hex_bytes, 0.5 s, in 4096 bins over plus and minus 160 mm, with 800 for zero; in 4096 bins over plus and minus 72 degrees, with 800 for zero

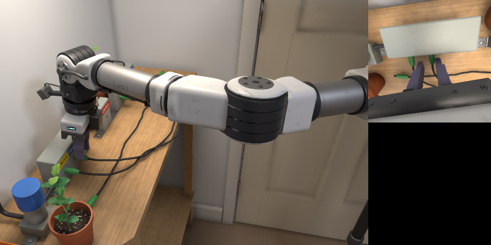R -240 555 628, -14 99 -1, 9 2 100, 25. Camera 626, 0 60 80, 100 0 0

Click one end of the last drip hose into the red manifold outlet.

71D6A475C8A488A49CC6A
